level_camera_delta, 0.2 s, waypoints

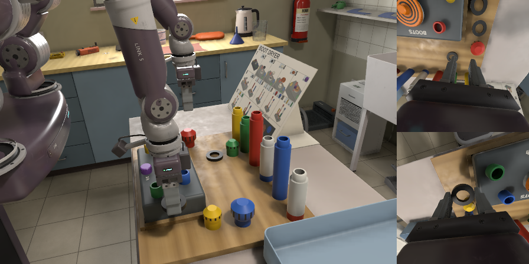R -84 421 509, 1 100 0, -16 0 99, 53. L -56 345 851, 0 100 0, -12 0 99, 30. Base. Camera 538, -3 46 89, 100 7 0

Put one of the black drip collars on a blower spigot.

R476473535500499501494 L500500501500500500500 B500500500
